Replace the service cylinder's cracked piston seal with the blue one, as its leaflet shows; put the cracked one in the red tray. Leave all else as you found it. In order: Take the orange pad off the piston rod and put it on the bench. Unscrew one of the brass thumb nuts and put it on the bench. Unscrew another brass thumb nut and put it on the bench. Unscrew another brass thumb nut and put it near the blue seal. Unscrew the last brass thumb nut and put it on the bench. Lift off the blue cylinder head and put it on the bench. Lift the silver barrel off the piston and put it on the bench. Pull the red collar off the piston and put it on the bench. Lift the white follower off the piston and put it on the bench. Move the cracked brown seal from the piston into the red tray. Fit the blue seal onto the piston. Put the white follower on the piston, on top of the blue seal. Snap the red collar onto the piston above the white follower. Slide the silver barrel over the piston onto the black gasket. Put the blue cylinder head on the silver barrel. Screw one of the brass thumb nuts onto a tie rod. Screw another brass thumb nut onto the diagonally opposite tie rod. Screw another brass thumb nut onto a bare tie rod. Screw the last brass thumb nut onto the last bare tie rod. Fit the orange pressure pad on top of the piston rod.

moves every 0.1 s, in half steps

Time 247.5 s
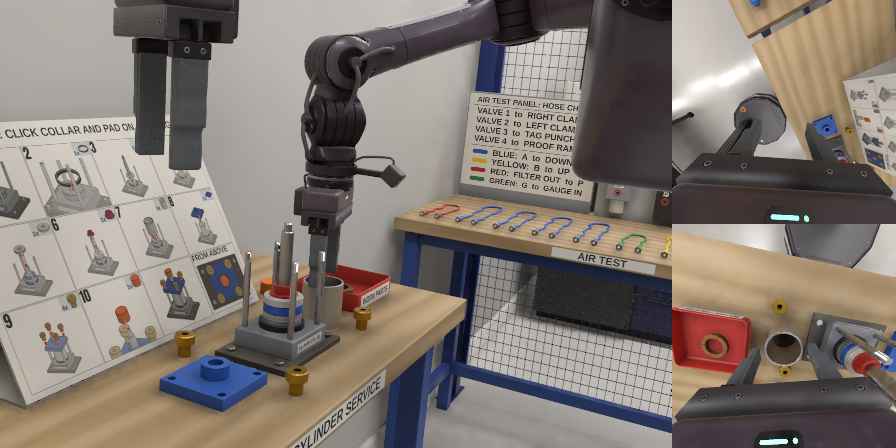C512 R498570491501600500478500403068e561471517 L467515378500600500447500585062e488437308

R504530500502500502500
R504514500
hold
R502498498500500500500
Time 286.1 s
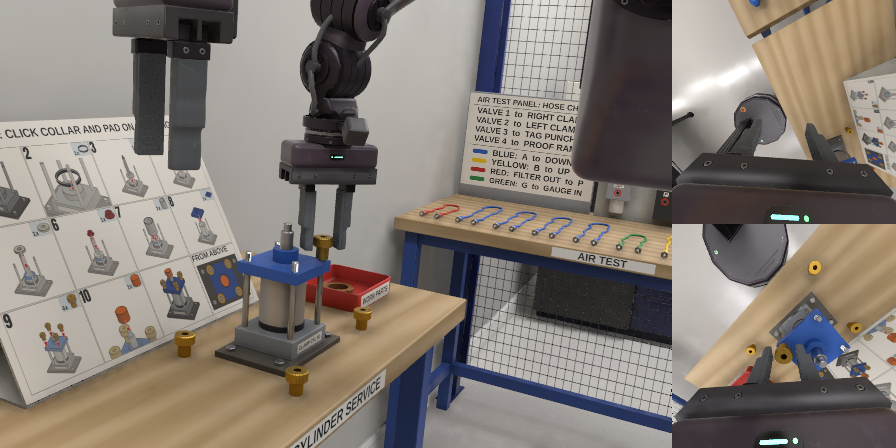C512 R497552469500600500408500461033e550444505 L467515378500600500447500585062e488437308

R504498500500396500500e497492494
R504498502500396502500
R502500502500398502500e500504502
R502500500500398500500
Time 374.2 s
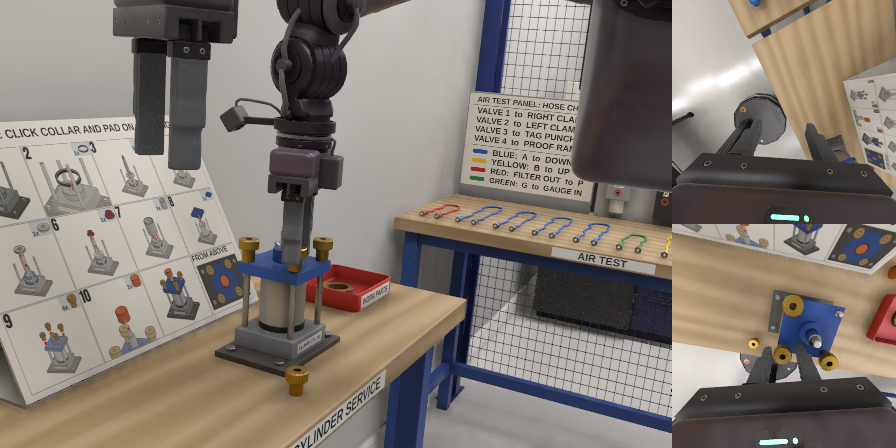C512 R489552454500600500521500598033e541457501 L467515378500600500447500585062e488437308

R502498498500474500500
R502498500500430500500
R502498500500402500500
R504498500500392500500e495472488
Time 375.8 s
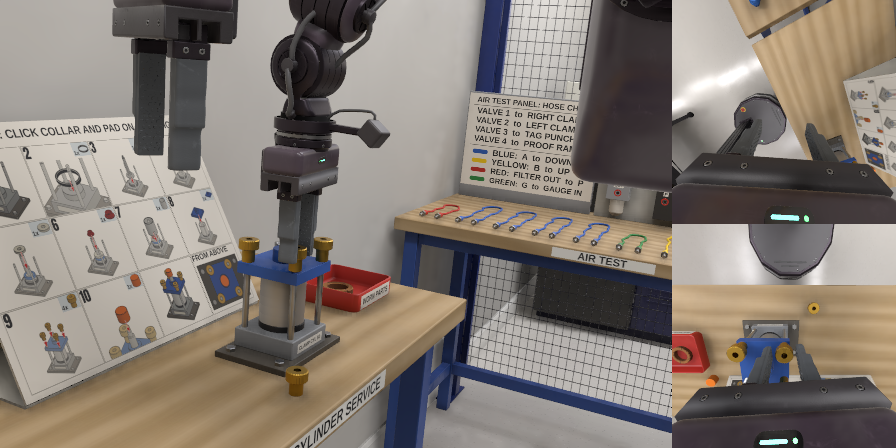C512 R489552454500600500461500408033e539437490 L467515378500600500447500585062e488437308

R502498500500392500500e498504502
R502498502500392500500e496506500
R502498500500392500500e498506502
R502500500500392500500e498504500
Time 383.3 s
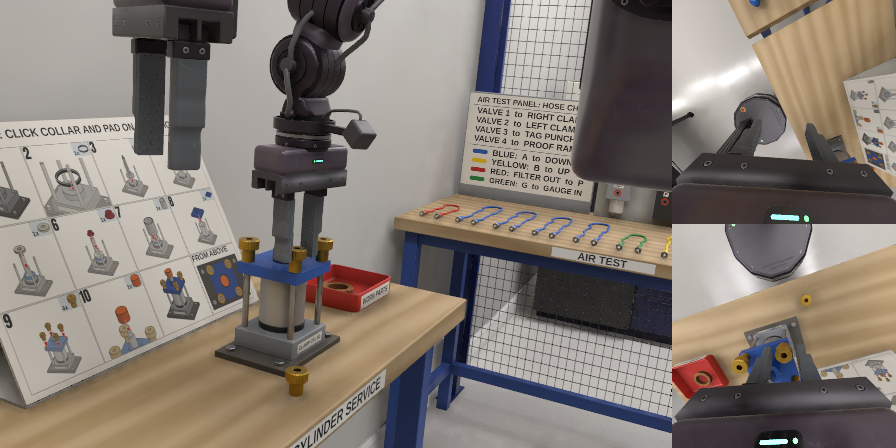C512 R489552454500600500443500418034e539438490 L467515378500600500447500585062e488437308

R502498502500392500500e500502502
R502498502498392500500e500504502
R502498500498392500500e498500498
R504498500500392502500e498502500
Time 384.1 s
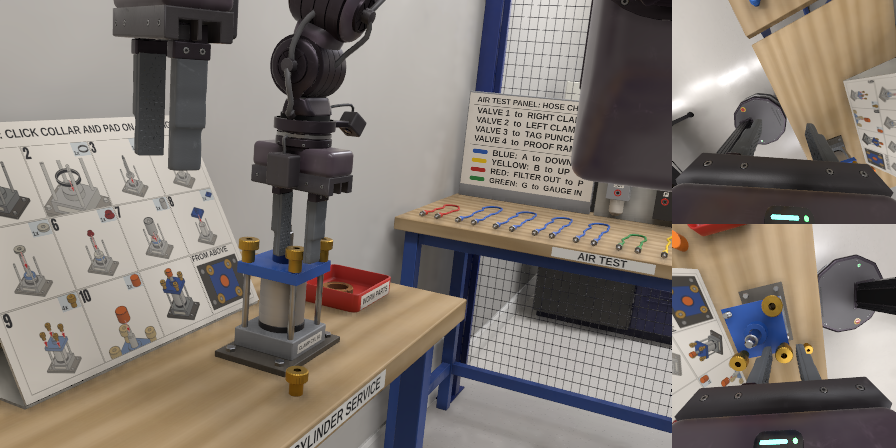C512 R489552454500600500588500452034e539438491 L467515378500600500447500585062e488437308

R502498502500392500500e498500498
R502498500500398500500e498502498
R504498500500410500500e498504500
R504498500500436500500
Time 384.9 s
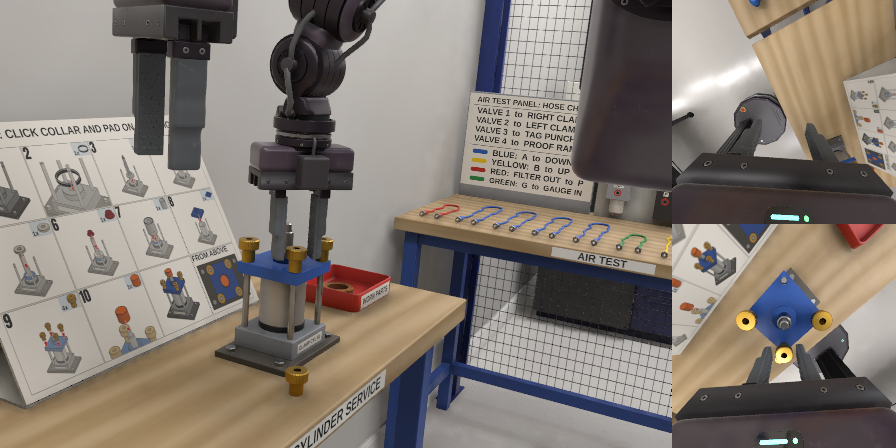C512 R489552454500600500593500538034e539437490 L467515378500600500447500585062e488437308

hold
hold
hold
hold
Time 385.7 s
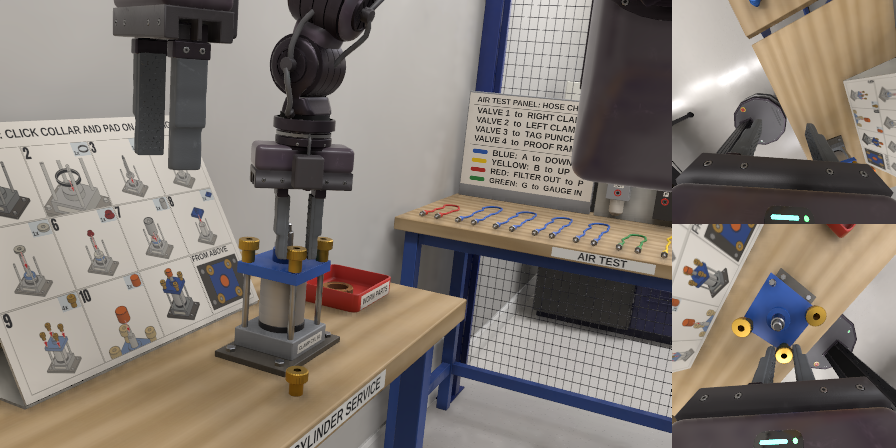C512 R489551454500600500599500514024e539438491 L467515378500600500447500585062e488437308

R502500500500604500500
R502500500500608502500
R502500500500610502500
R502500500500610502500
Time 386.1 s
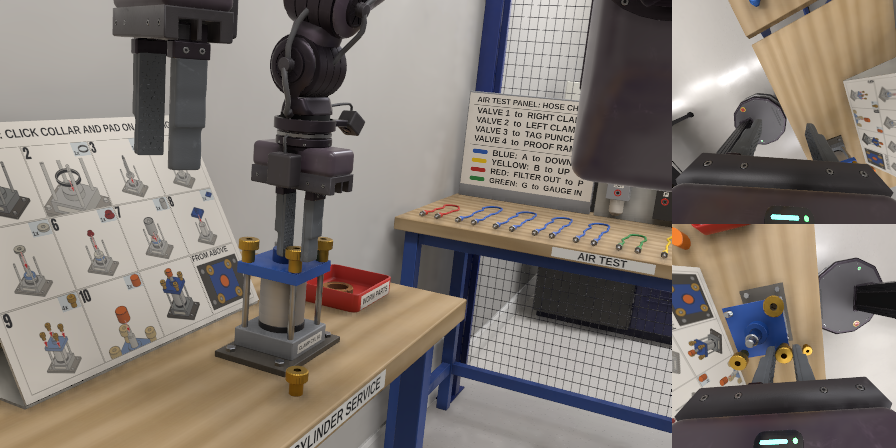C512 R490552454500600500577500436024e540445496 L467515378500600500447500585062e488437308

R500500500500608502500
R500500500500608502500e499526510
R500500500500608502500
R500500500500608502500
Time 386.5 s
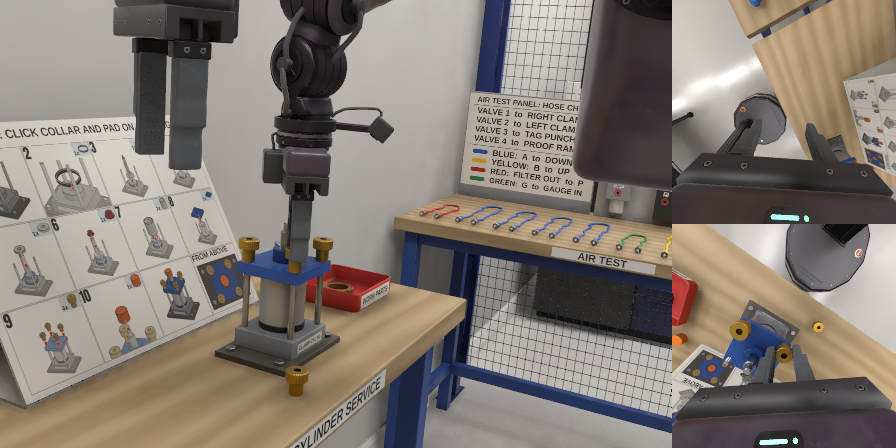C512 R490552454501600500515500401024e540451499 L467515378500600500447500585062e488437308

R500500502500608502500
R500500502500610502500e498508500
R500500502500610502500
R500500502500608500500e498502498
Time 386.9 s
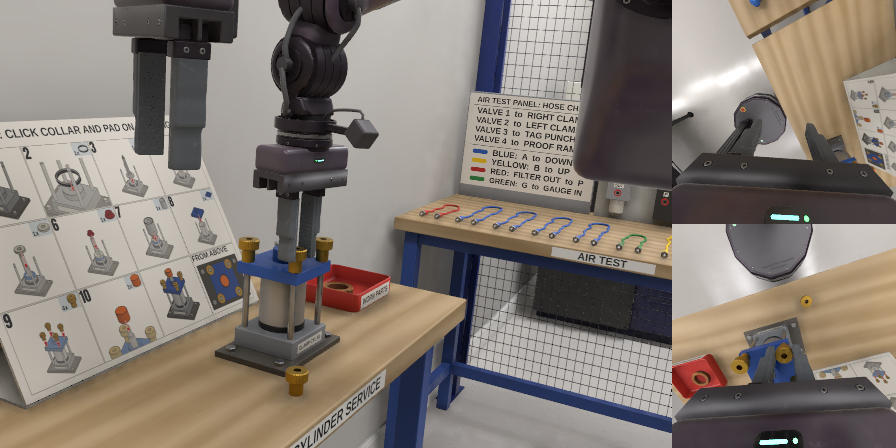C512 R490552454500600500429500430024e541455500 L467515378500600500447500585062e488437308

R500500504500608500500e496500496
R500500504502610500500e496496496
R502500504502610500500e496498496
R502500504502608500500e498500498
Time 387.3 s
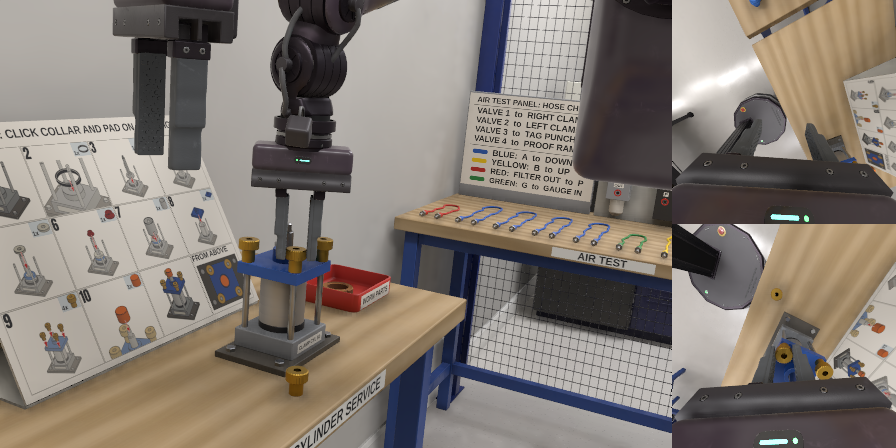C512 R489552454500600499400500505024e540455500 L467515378500600500447500584062e488437308

R502500504502608500500e498500498
R502500504500608500500e498502498
R504500504500608500500e496500496
R504500504500610500500e496500496
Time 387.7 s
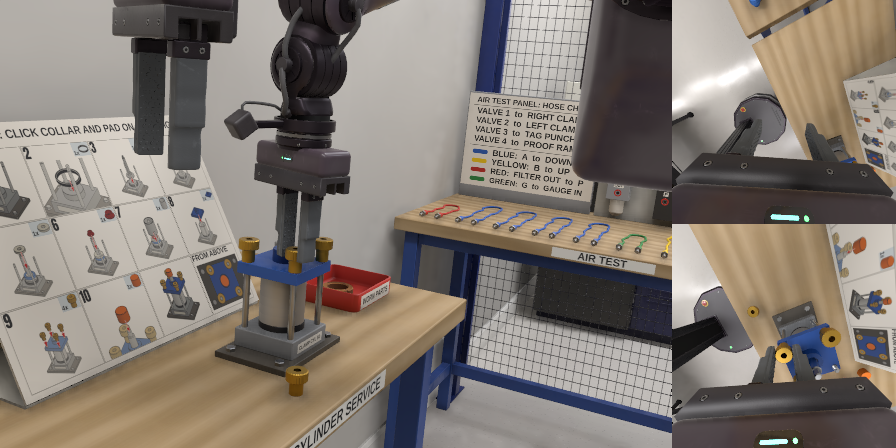C512 R489552454500600500436500577024e541455500 L467515378500600500447500585062e488437308

R504500502500610500500e496498496
R502500502500608500500
R502500502500598500500
R502500502500582500500e498514500
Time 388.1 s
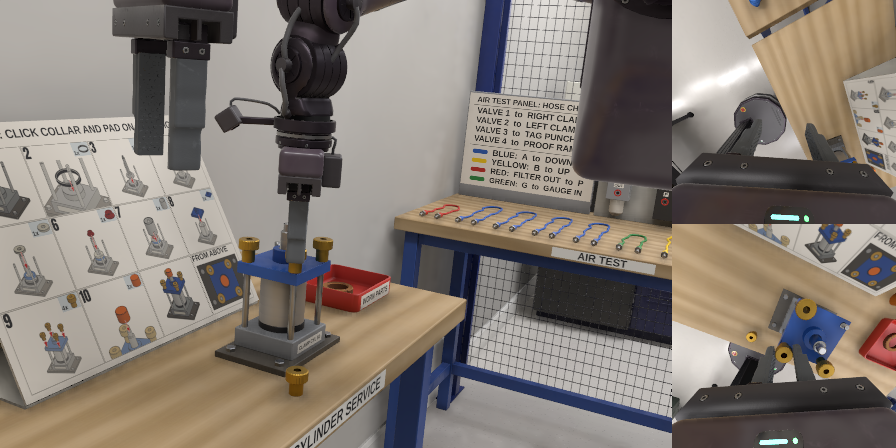C512 R489552454500600500507500600024e541457501 L467515378500600500447500585062e488437308

R502500502500548500500
R504500502500516500500
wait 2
R504500502500502500515
hold
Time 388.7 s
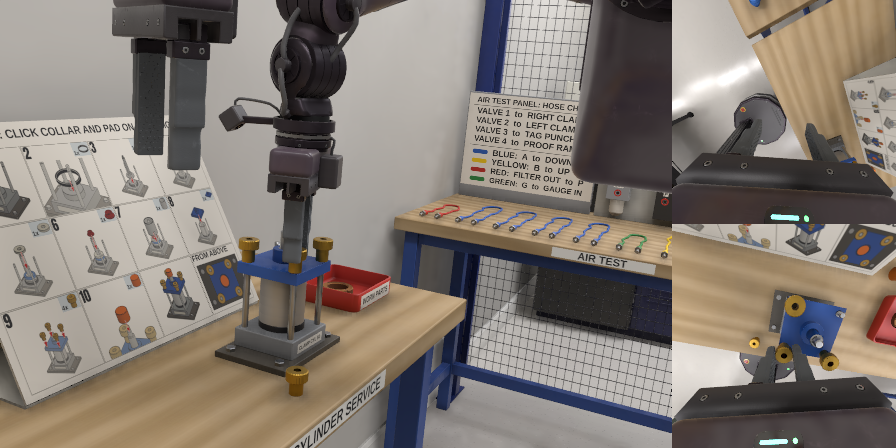C512 R489552454500600500520500598023e541457501 L467515378500600500447500585062e488437308

hold
hold
hold
R502498498
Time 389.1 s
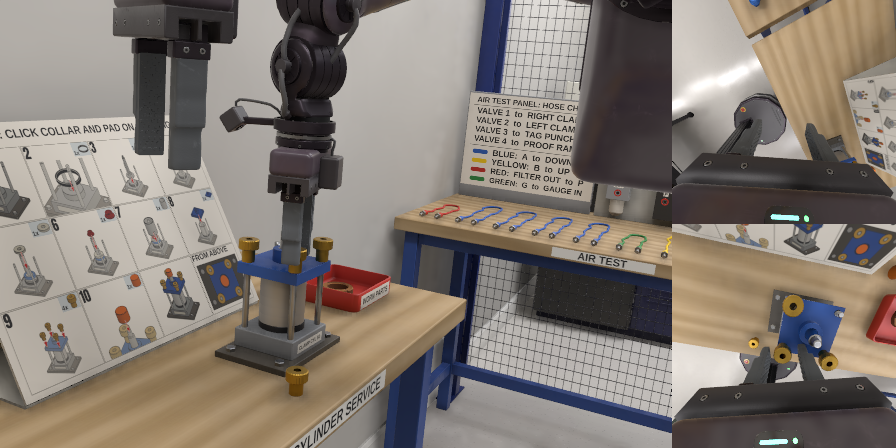C512 R489552454500600500521500598038e541457501 L467515378500600500447500585062e488437308

R502488498
R502468500e502472496
R504454496500478500500e503452490
R507452485500438500500e501448484
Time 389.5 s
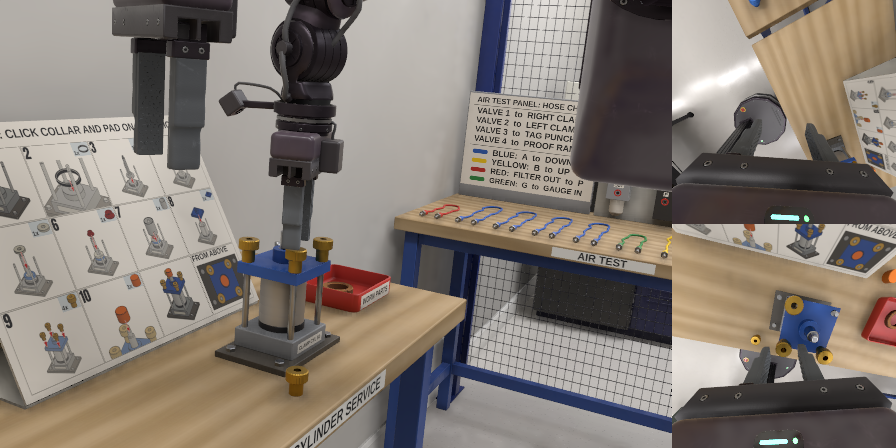C512 R489546454500600500514500599038e541451500 L467515378500600500447500585062e488437308

R509466469500412500500
R508488455500404500500
R511510447500404500500
R510526451500404500500
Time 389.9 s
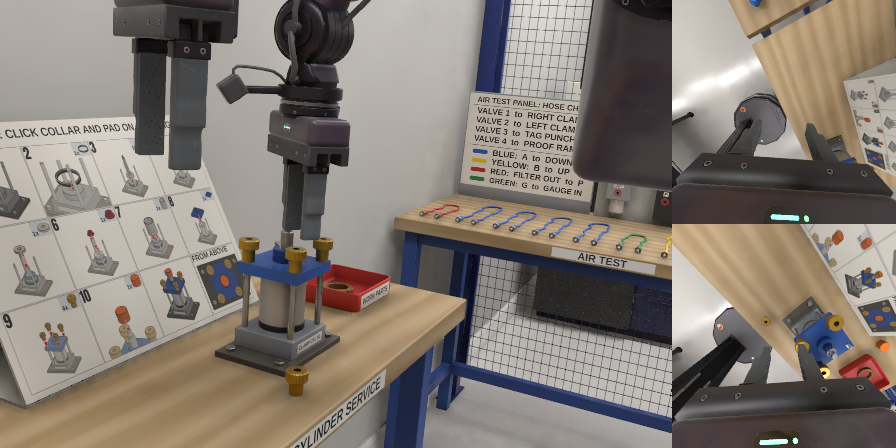C512 R491543445500600500446500584038e538446494 L467515378500600500447500585062e488437308

R510536459500404500500
R509544467500404500500
R506550474500404502500
R506554480498404502500e479508468
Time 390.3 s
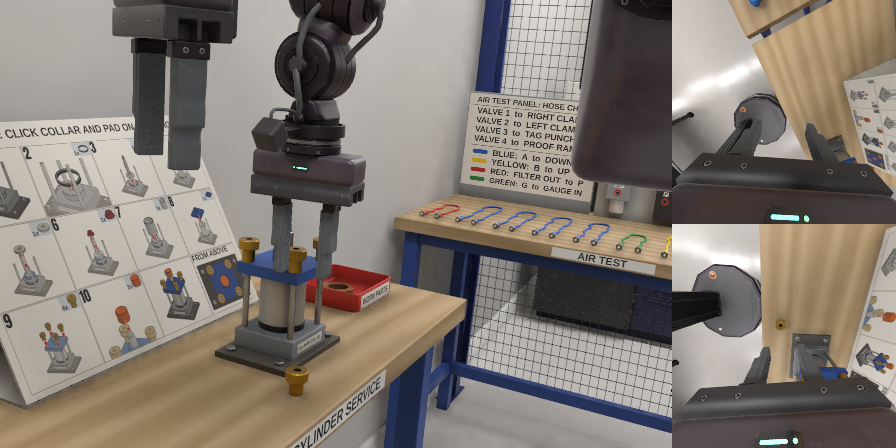C512 R492553437500600500403500526038e533447487 L467515378500600500447500585062e488437308

R505556486500404500500e479506466
R503556490500404500500e479508464
R505554494500410500500e483510468
R504546498500420502500e486508473
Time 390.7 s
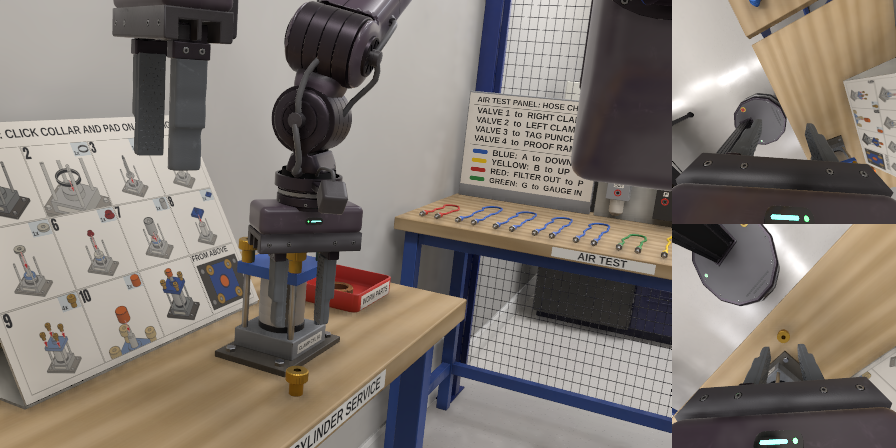C512 R492566434501600500410501456038e529449480 L467515378500600500447500585062e488437308

R502534500500438502500e490508481
R502522500500458502500e493512491
R504514500500476500500e496514500
Re498508500
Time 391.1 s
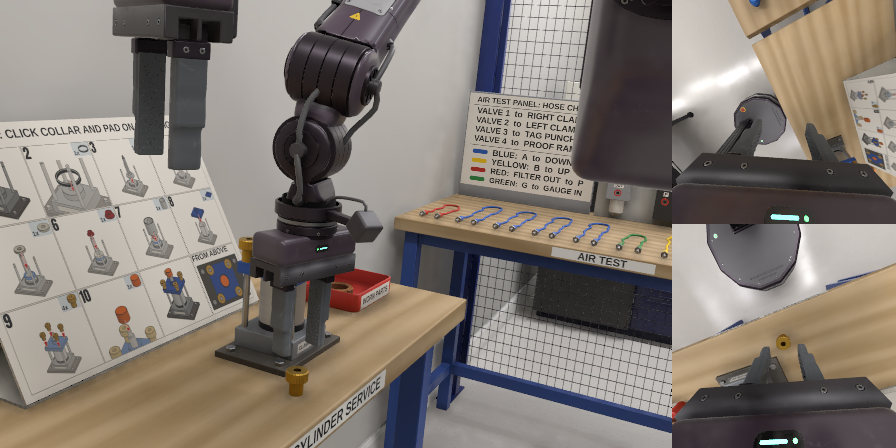C512 R492571434500600500430500428038e527451477 L467515378500600500447500585062e488437308

hold
hold
hold
R502526502
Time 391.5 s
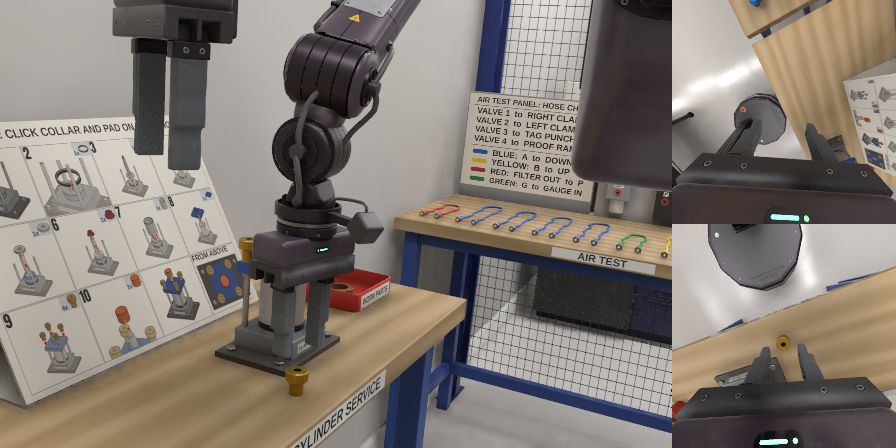C512 R492572434500600500432500427038e527451477 L467515378500600500447500585062e488437308

R504550502e491552505
R504546502e495552512
R502530502
R502514500
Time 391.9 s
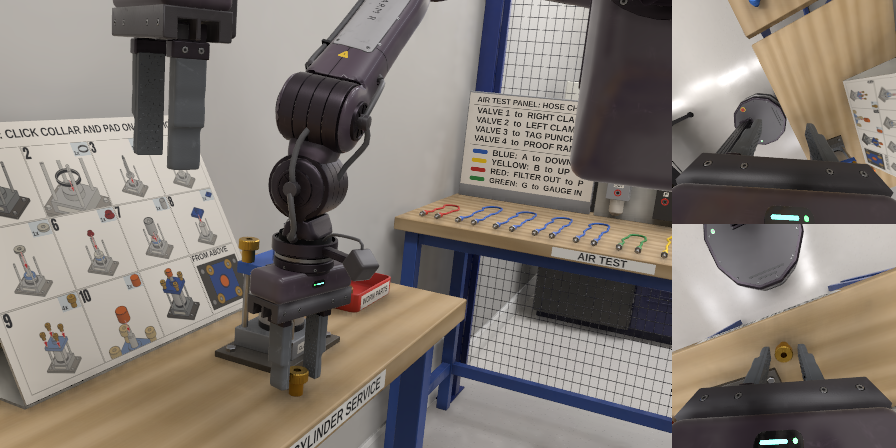C512 R492582434500600500432500427038e526460478 L467515378500600500447500585062e488437308

hold
hold
hold
R502500502500498500462
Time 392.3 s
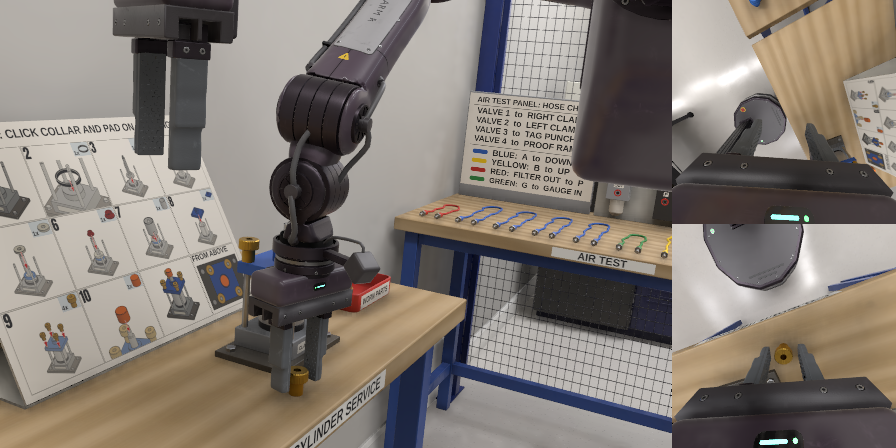C512 R492582434500600500432500427038e526461478 L467515378500600500447500585062e488437308

hold
hold
R504498500
hold
hold
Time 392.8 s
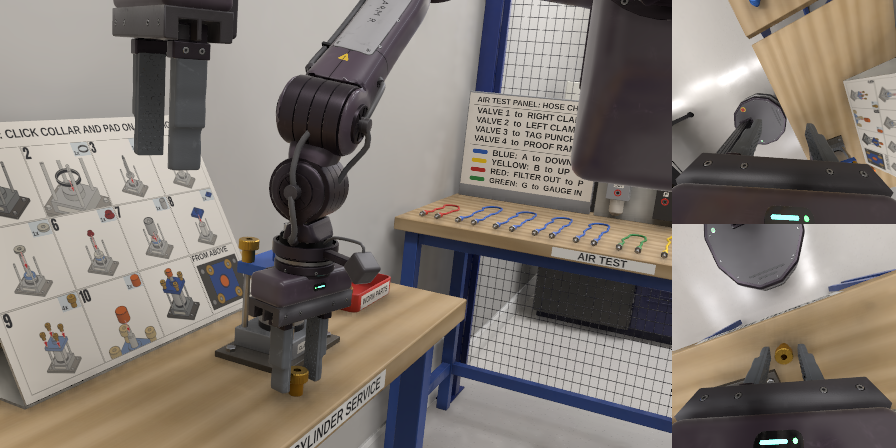C512 R492582434500600500432500426036e526461478 L467515378500600500447500585062e488437308

hold
hold
hold
hold
R502488500
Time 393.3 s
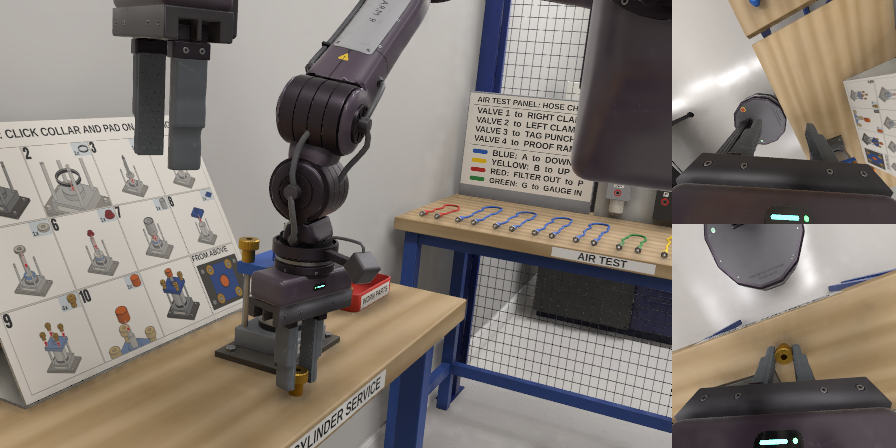C512 R492582434500600500432500426023e526461478 L467515378500600500447500585062e488437308

R502470500498494502500
R502438502498464502500
R502412504500430500500
R501398508502412500500e523404488
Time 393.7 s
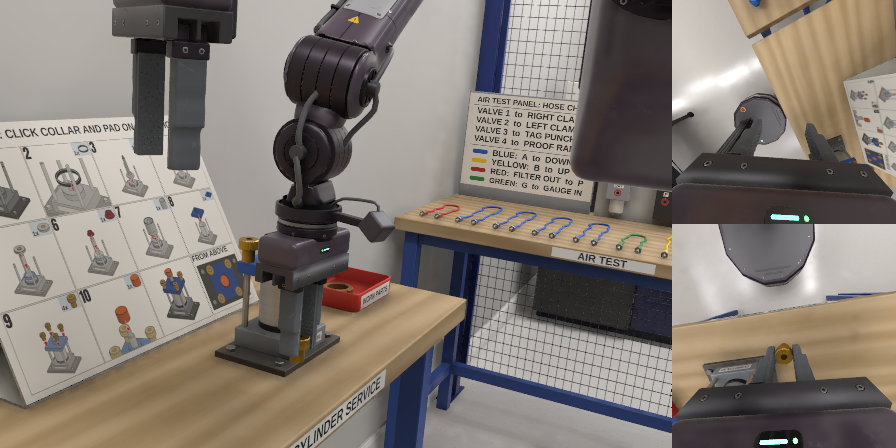C512 R492569435499600500455499411023e528450479 L467515378500600500447500585062e488437308

R501396512500408500500e533398487
R498396518500406498500e541406490
R498398526500406498500e547416492
R494404540500408500500e551422494
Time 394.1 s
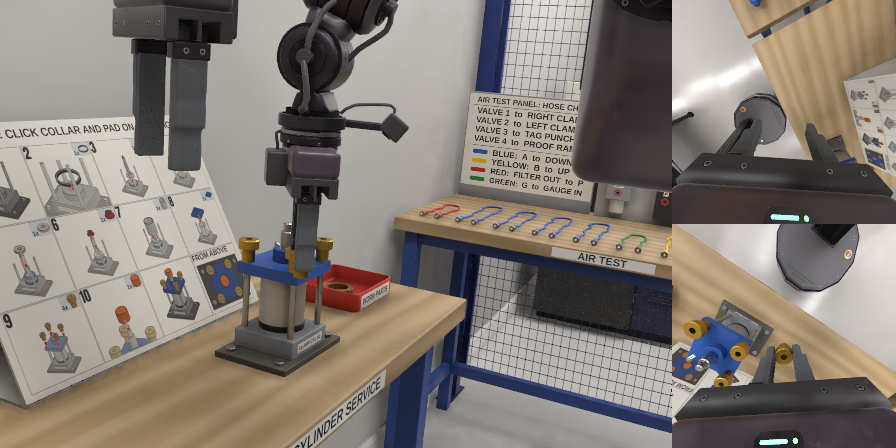C512 R491547438500600500525500403023e537428477 L467515378500600500447500585062e488437308

R489412553500406500500e550440506
R486430569500406500500e543462516
R482454587500408500500
R479478595500408500500
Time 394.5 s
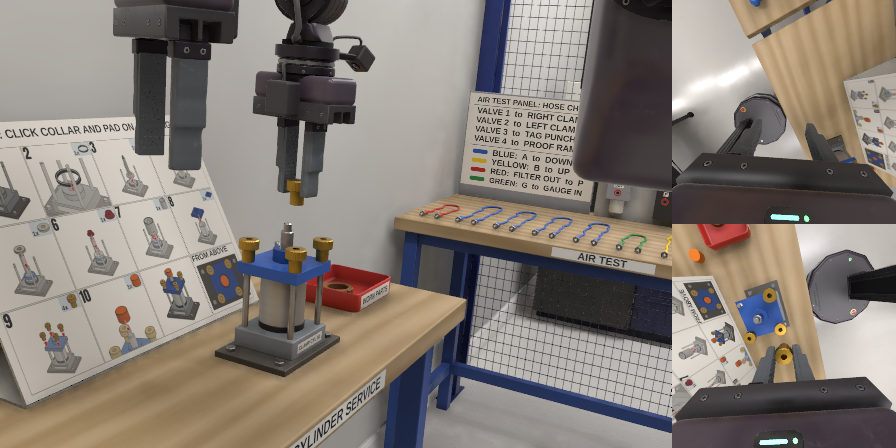C512 R489532451500600500577500436023e548417479 L467515378500600500447500585062e488437308

R477500594500410500500e504508520
R480524589500410500500e488538543
R485548581502412500500e480554548
R491558555502422502500e476558540
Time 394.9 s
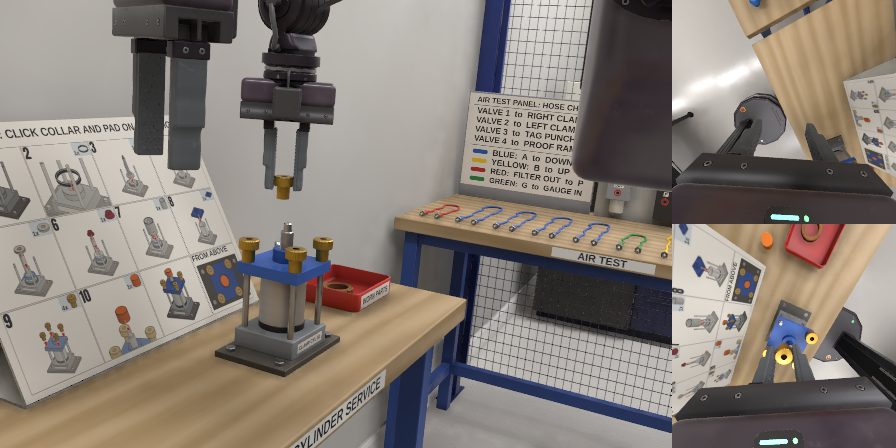C512 R483536473500600500600500508023e547423486 L467515378500600500447500585062e488437308

R496558526500438502500e477556532
R501550508502464502500e480552526
R504538500502488500500e484544521
R502520498500498500500e489530511
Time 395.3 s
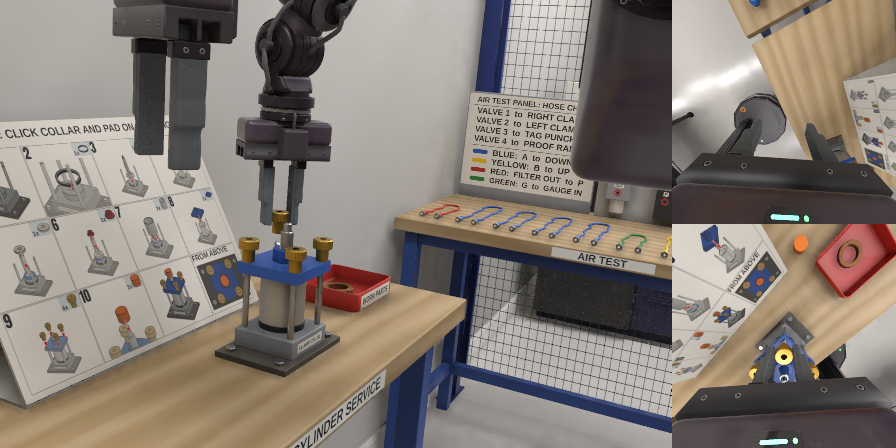C512 R482548476500600500593500538023e544434493 L467515378500600500447500585062e488437308

R502506500e494512501
hold
hold
R504504500
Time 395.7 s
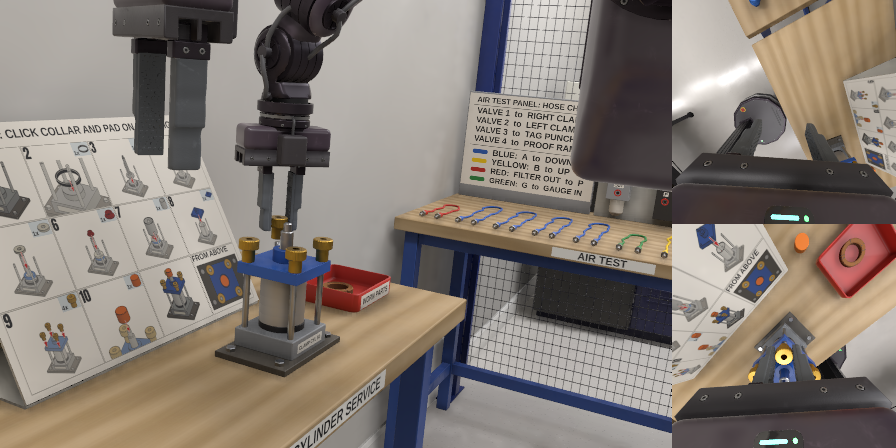C512 R482549476500600500593500538023e543435493 L467515378500600500447500585062e488437308

R504510500
R502514500
R502512500500508500500e495522510
R502506500500546500500e501546532
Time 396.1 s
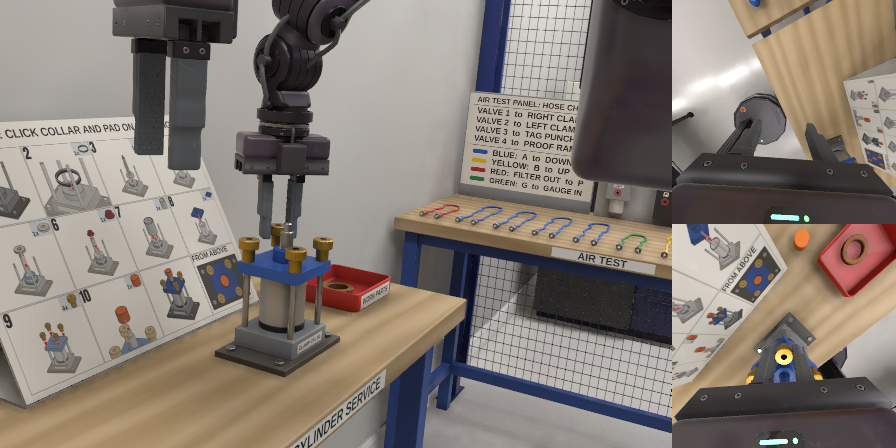C512 R483552476500600500594500535023e543437494 L467515378500600500447500585062e488437308

R502500500500586502500
R502500500500606502500
R502500500500610500500
R502500500500610500500
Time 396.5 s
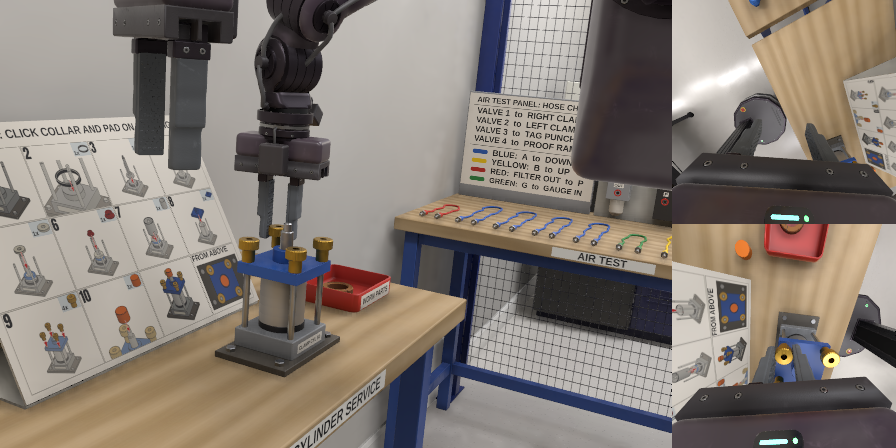C512 R483552476500600500593500463023e544446501 L467515378500600500447500585062e488437308

R500500500500608502500
R500500500500608502500
R500500502500608500500
R500500502500608502500e499522506
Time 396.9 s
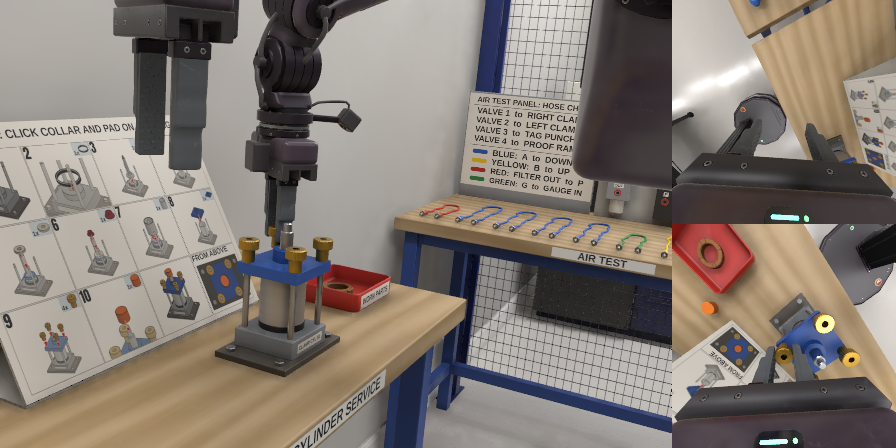C512 R483552476500600500535500406023e545452504 L467515378500600500447500585062e488437308

R500500502500610502500
R500500502500610500500
R500500502500608502500e500512502
R500500502500608502500e500502500
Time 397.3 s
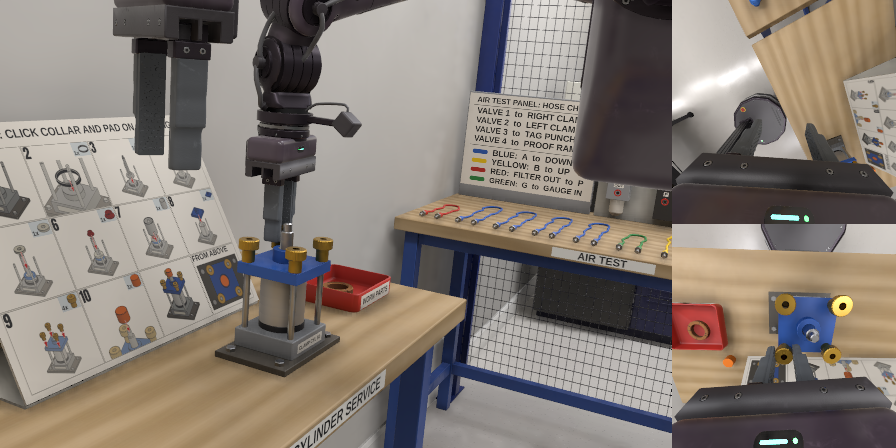C512 R483552476500600500454500411023e546456506 L467515378500600500447500585062e488437308

R502500502500608500500e498506500
R502500502500608500500e496502498
R502500502500610500500e496504498
R502500502500610500500e496498496
